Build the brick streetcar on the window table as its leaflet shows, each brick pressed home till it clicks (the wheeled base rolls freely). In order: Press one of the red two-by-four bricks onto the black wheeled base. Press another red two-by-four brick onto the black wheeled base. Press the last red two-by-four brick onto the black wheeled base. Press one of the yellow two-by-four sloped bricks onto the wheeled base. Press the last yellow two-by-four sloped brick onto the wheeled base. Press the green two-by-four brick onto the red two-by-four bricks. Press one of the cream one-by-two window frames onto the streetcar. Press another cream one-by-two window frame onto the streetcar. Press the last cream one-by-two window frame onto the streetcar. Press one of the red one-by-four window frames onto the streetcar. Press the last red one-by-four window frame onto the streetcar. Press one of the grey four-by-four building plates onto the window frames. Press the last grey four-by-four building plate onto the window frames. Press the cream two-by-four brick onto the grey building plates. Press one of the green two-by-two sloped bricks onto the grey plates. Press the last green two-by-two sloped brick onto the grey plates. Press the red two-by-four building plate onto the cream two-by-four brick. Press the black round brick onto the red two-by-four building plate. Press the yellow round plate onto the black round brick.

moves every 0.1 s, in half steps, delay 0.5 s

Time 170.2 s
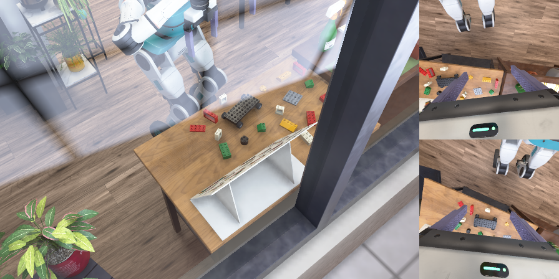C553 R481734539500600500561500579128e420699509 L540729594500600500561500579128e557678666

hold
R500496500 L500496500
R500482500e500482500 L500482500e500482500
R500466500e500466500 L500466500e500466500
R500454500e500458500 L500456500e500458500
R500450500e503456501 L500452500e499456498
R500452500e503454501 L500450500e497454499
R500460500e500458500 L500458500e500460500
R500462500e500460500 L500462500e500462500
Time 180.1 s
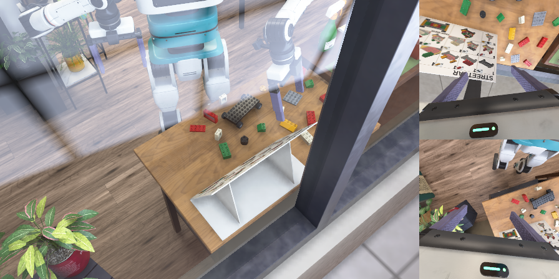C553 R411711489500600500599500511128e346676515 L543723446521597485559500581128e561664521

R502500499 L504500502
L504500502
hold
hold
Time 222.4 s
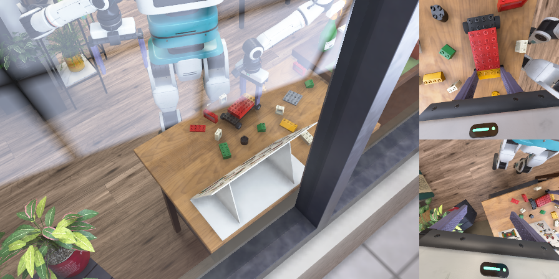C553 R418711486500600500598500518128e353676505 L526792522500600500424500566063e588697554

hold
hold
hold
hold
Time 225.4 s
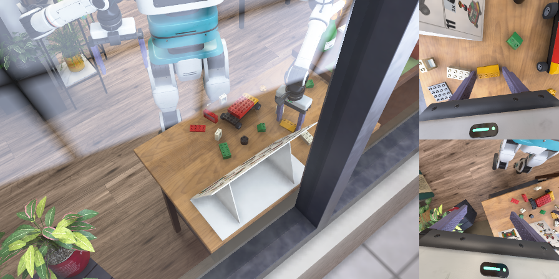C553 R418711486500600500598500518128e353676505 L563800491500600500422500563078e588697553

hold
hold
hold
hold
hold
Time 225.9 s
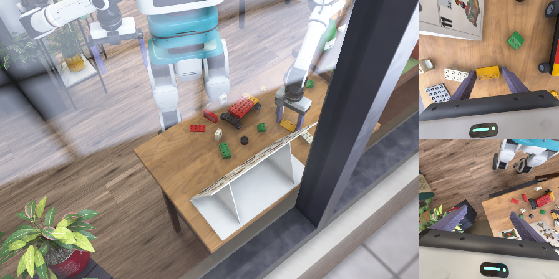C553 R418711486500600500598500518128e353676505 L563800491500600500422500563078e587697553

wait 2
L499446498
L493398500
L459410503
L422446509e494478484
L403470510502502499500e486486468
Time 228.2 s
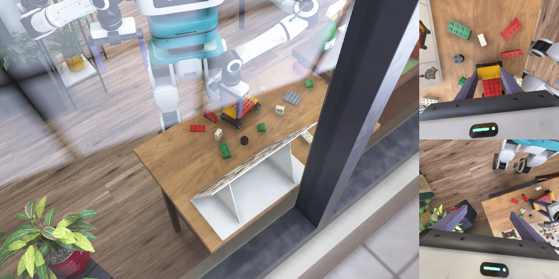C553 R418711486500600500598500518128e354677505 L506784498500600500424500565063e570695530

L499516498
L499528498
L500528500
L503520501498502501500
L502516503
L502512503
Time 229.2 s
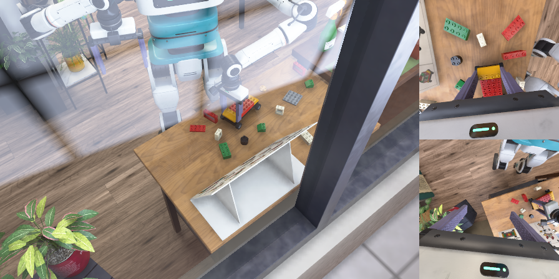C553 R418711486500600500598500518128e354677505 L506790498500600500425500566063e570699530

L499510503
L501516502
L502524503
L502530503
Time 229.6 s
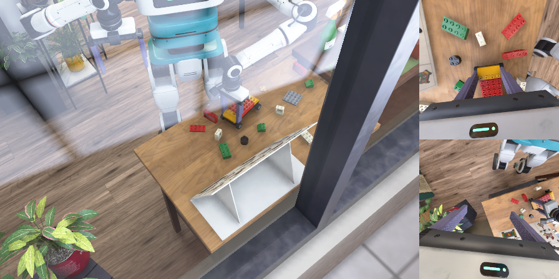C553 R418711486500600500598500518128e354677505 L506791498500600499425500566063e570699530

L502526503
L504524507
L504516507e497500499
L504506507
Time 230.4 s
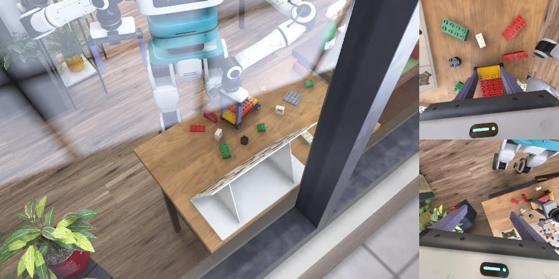C553 R418711487500600500598500518128e353676505 L505792498499600499425500566063e569699530

hold
L501504502502500499515
L500502500
hold
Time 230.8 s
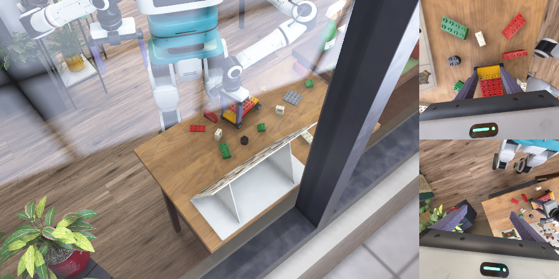C553 R418711486500600500598500518128e353676505 L506792498500600499425500566063e569699530

hold
hold
hold
hold
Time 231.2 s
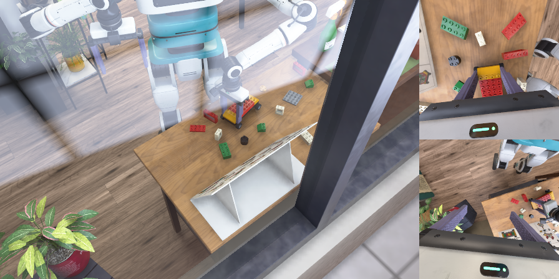C553 R418711486500600500598500518128e353676505 L506792498500600500425500566063e569699530

hold
L500472500
L499446496500502500500
L495440467500516500500
L489450440500530500500
L484466419500536500500
L483484410500538500500
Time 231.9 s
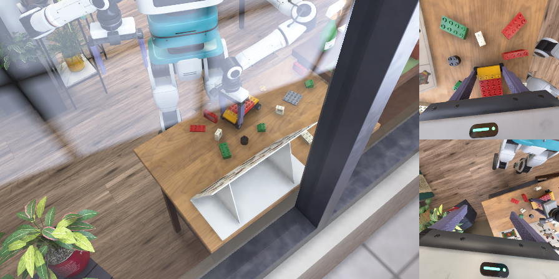C553 R418711486500600500598500518128e353676505 L506792498500600500425500566078e569698530

L483500410500538500500
L484514412500538500500
L484532415499536498500
L486540425497534499500
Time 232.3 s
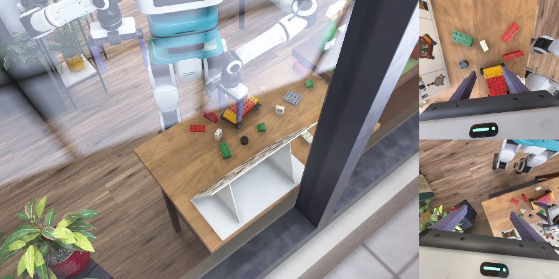C553 R418711486500600500598500518128e353676505 L504780489500600500436500577078e565692525

L494528456497522499500
L500510486
hold
hold
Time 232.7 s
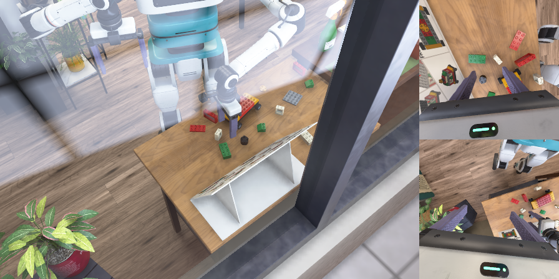C553 R418711486500600500598500518128e353676505 L500781469500600501461499592078e551695517

L502502499
hold
L500524500
L499566498
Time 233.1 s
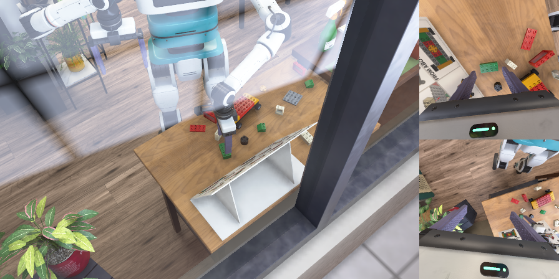C553 R418711486500600500598500518128e353676505 L498785461500600501473500596078e546698516

L499578498
L500554500
L500526500
L500510500
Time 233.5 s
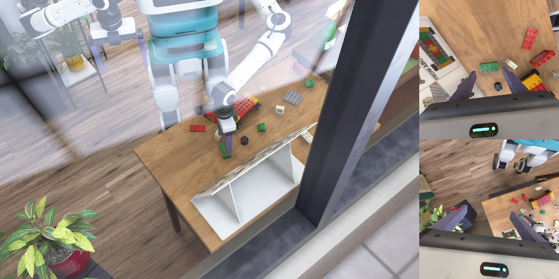C553 R418711486500600500598500518128e353676505 L499788461500600500473500596078e546699516

hold
L500500500
hold
L500500500500500500475
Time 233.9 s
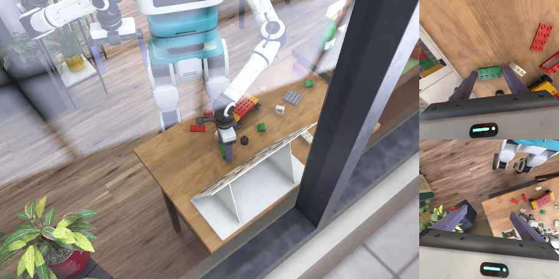C553 R418711486500600500598500518128e353676505 L499800461500600500473500596078e542706516

hold
hold
hold
hold
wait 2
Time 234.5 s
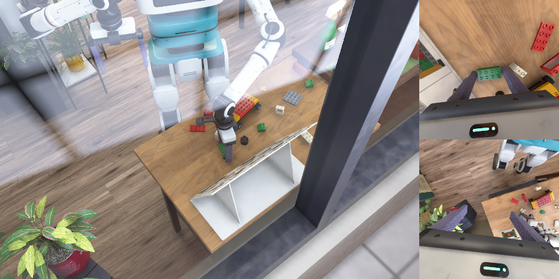C553 R418711486500600500598500518128e353676505 L499800461500600500473500596078e542706516

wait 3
L500446500
L502398506500498500500
L516408545500484500500
L529444587501470502500e585454534
L539468609503464501500e589468547
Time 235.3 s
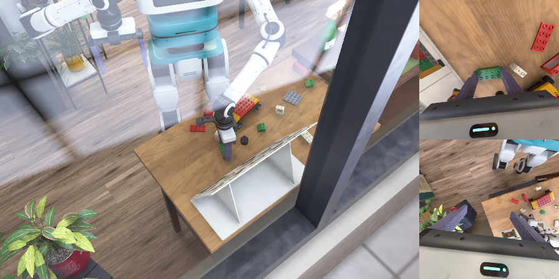C553 R418711486500600500598500518128e353676505 L498800461500600500473500596063e542706516

L541484615503462501500e580480552
L539498616503460501500e575492558
L540506618503460501500
L539518616503462501500
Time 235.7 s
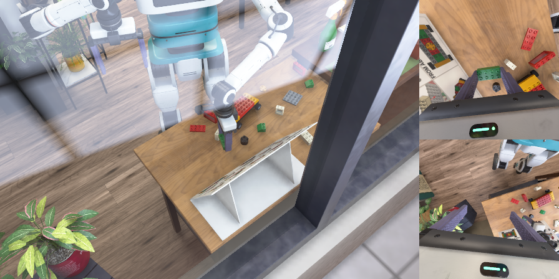C553 R418711486500600500598500518128e353676505 L501784468500600499465501594063e556694520

L534526605503464501500
L522520565504478499500
L507506522
L499502503502500499500
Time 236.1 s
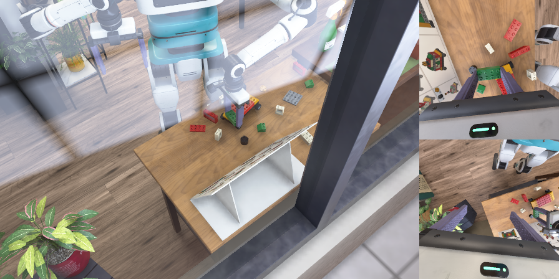C553 R418711486500600500598500518128e353677505 L510781492500600498439501579063e574692532

L500500500
hold
hold
hold
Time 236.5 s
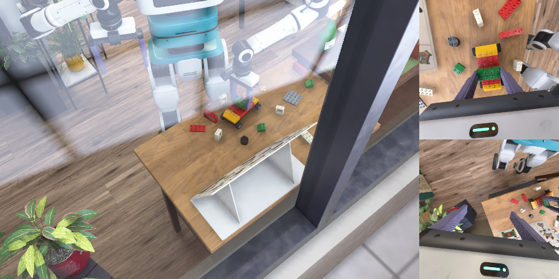C553 R418711486500600500598500518128e353676505 L516784510500600500424500565063e581694541

hold
hold
L499506498
L499510498
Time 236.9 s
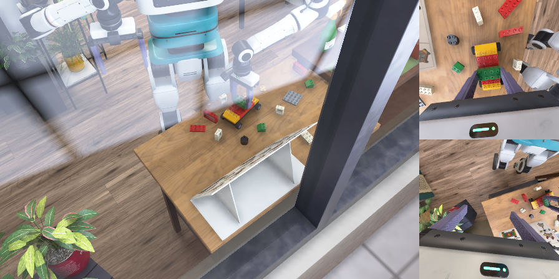C553 R418711486500600500598500518128e353676505 L516784510500600500424500566063e581694541

L500512500
L500510500
hold
L498504501
L497504502
L498506504
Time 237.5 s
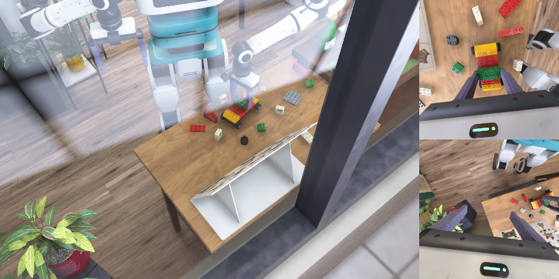C553 R418711486500600500598500518128e353676505 L516786510500600500424500566063e580695541

L499510503
L501518502
L501524502
L502530503
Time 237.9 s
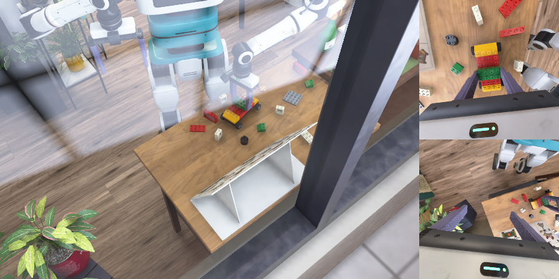C553 R418711486500600500598500518128e353676505 L516787510500600500424500565063e580695540

L503528505
hold
L506516508
L504506507
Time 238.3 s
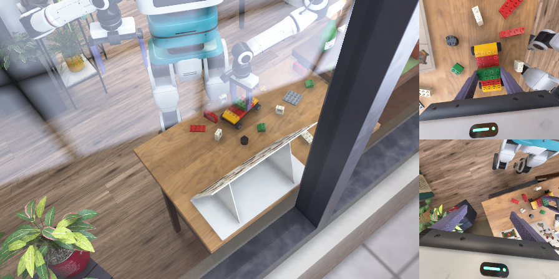C553 R418711487500600500598500518128e353676505 L515787509500600499424500565063e580696540

L503504505
hold
hold
hold
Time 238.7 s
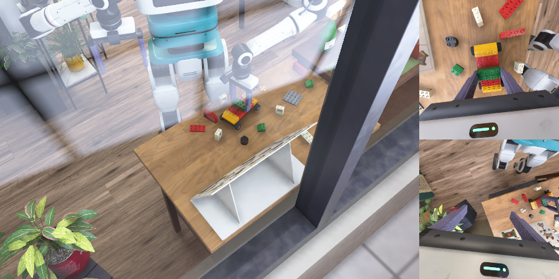C553 R418711487500600500598500518128e353677505 L515787509500600499424500565063e580696540

L501504502500500500515
L501502502
hold
L500502500
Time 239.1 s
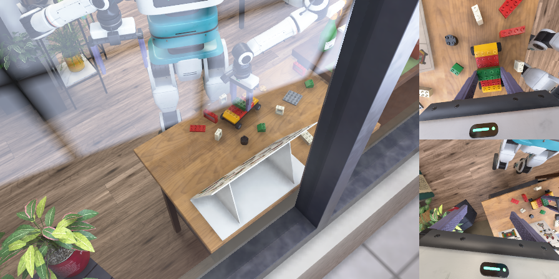C553 R418711486500600500598500518128e353676505 L516787510500600499424500565063e580696541

hold
hold
hold
hold
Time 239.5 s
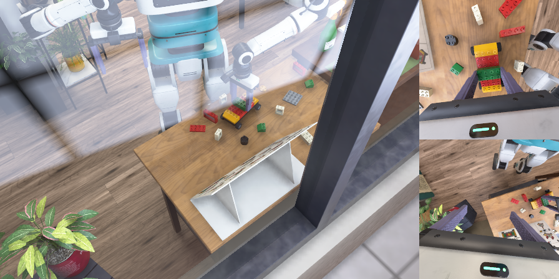C553 R418711486500600500598500518128e353676505 L516788510500600499424500565077e580696541

L500472500
L497446495e504468499
L479442473500494500500
L459452446502488499500
L448472429502486499500
L442494424500486500500
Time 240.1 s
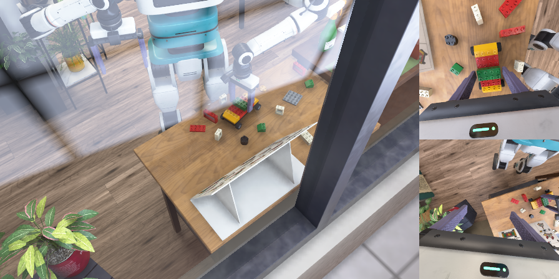C553 R418711486500600500598500518128e353676505 L516785510500600499424500565078e581695541

L442514424500486500500
L446528426500486500500
L450544432498486501500
L457554442498488501500
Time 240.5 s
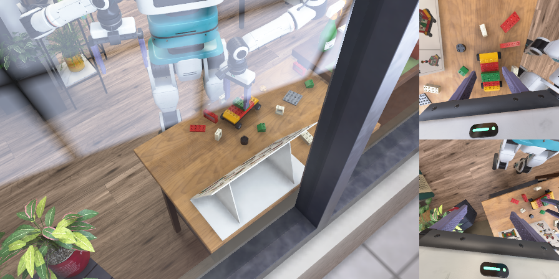C553 R418711486500600500598500518128e353676505 L508775499500600500420500560078e573690532

L475538466
L492514488496498501500
hold
hold
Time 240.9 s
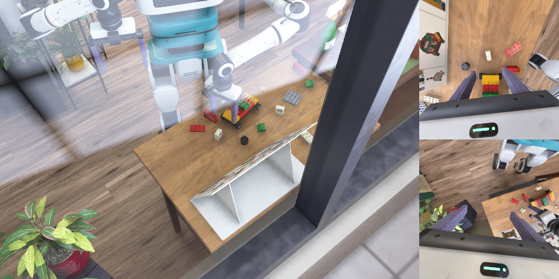C553 R418711486500600500598500518128e353676505 L495781484500600501414500551078e558695521

L502528499500500500500
L502552499
L501550502
L501534502
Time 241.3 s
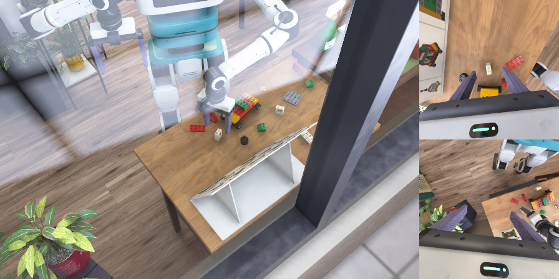C553 R418711486500600500598500518128e353676505 L492786479500600500412500548078e553698519

L500516500
hold
hold
L499500498500500500460
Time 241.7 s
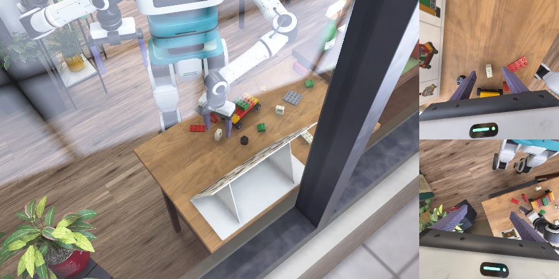C553 R418711486500600500598500518128e353676505 L492794479500600500412500548078e552702519

L499500498500500500460
L500500500500500500460
hold
L500500500500500500460
L500500500500500500460
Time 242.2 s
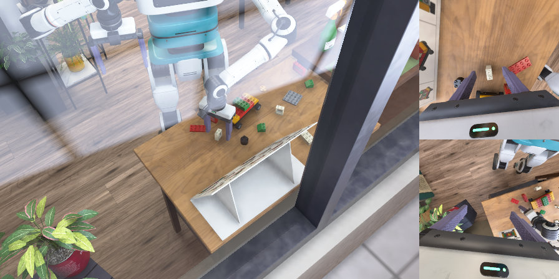C553 R418711486500600500598500518128e353676505 L492796479500600500412500548078e551704519

L500500500500500500470
hold
hold
hold
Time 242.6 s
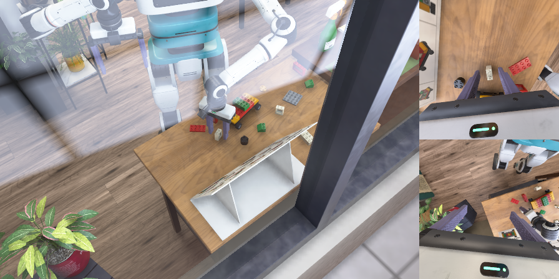C553 R418711486500600500598500518128e353676505 L492796479500600500412500548038e551704519

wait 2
L500446500e511464498
L502398506500502500500
L514402532500508500500
L528432563502516499500
L537458581503518501500
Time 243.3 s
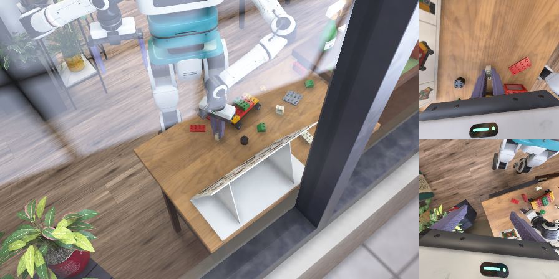C553 R418711486500600500598500518128e353676505 L492796479500600500412500548015e551704519

L543478589503518501500
L545498593502520499500
L539510587502518499500
L524510554504512499500
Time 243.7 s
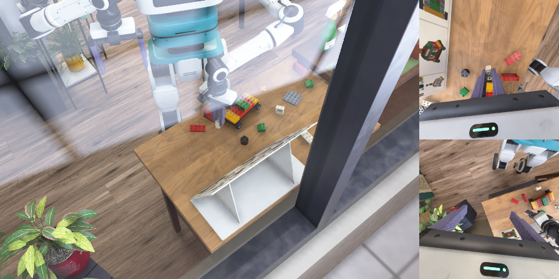C553 R418711486500600500598500518128e353676505 L495777486500600499416501554015e560692522

L508504519
L501502502502500499500
hold
hold
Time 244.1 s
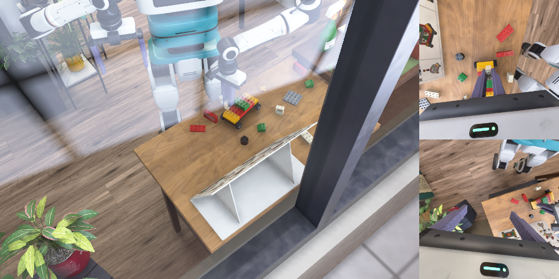C553 R418711486500600500598500518128e353676505 L505775505500600499424501565015e574691532

hold
hold
hold
L499514498
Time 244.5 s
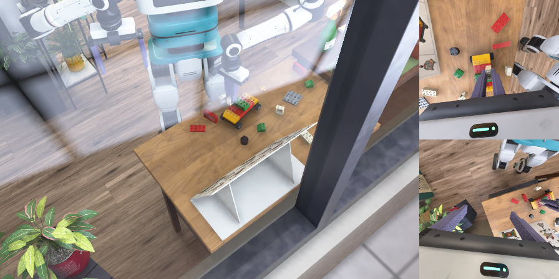C553 R418711486500600500598500518128e353676505 L506775507500600500425500566015e574691533

L499528498
L500528500
L501522502
L501516502
L502510503
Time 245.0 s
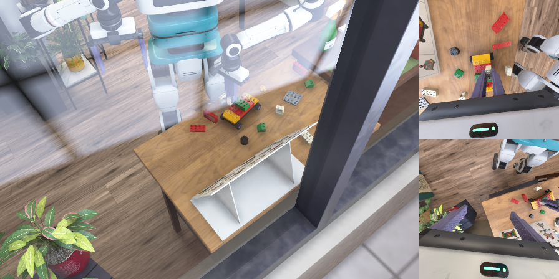C553 R418711486500600500598500518128e353676505 L506777507500600500425500566015e574691533

L501506502
L499504503
hold
L498504504
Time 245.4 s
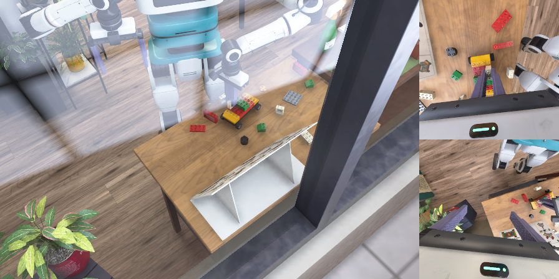C553 R418711486500600500598500518128e353676505 L506782507500600500425500566015e574694533

L498510501
L501516502
L501514502
L501512502
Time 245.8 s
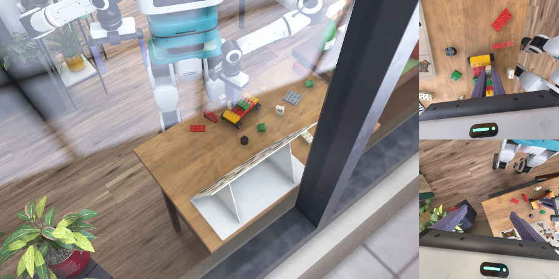C553 R418711486500600500598500518128e353676505 L506782508500600499425500566015e574694533

hold
hold
L502508503e499496498
L502504503
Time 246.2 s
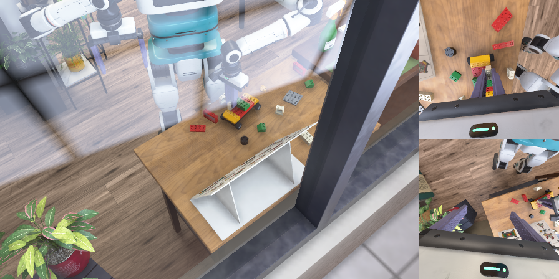C553 R418711487500600500598500518128e353676505 L506783508500600500425500566015e574695533

hold
L500504500
hold
hold
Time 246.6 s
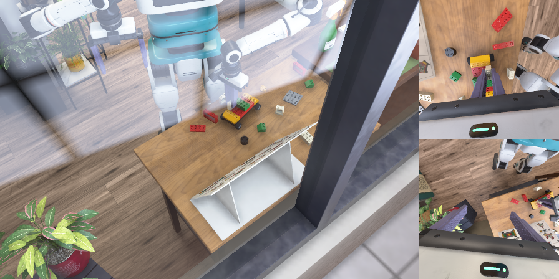C553 R418711486500600500598500518128e353676505 L506783508500600500425500566015e574694533

hold
L501504502500500500515
L500502500
L500502500
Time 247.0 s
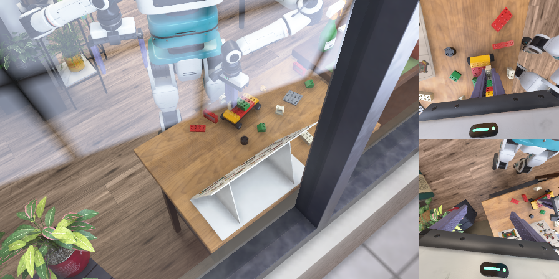C553 R418711486500600500598500518128e353676505 L506783508500600500425500566015e574694533

hold
hold
hold
hold
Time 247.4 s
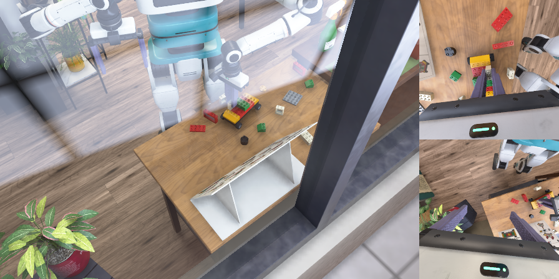C553 R418711486500600500598500518128e353676505 L506783508500600500425500566015e574694533

hold
L500470500
L498442504500502500500
L488430525500506500500
L476438550500510500500
L470486566502514499500
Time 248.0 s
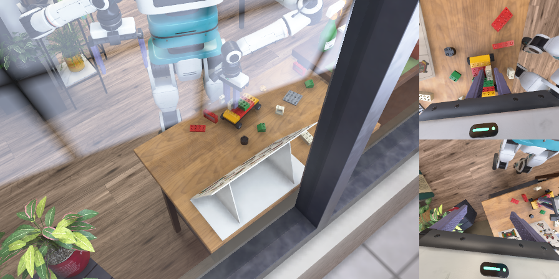C553 R418711486500600500598500518128e353676505 L506783508500600500425500566030e574694533

L467542570502514499500
L473578557503512501500e479544483
L481586539501512502500e478550488
L490556521500508500500e486532493
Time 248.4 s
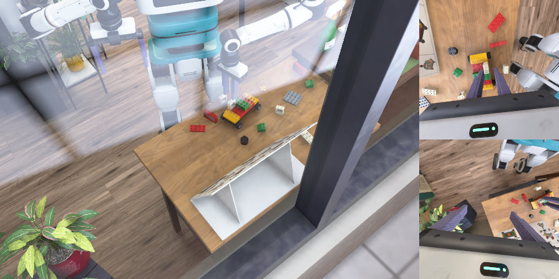C553 R418711486500600500598500518128e353676505 L504770513500600499428500569030e575688534

L497518507e496510498
hold
hold
hold
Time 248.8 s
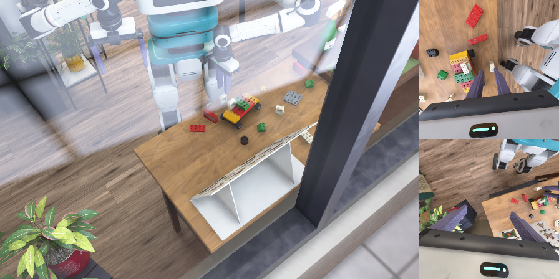C553 R418711486500600500598500518128e353676505 L498783526500600500435500576030e570697530

hold
L500526500
L500552500
L500548500
L499532498
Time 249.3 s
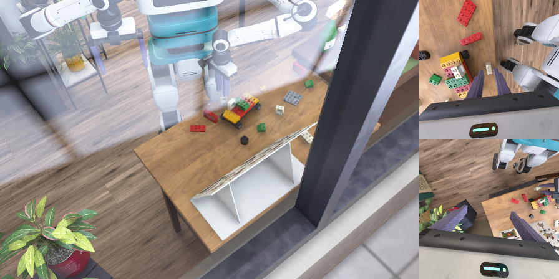C553 R418711486500600500598500518128e353676505 L498786527500600500436500577030e570698530

L500516500
hold
L500500500
hold
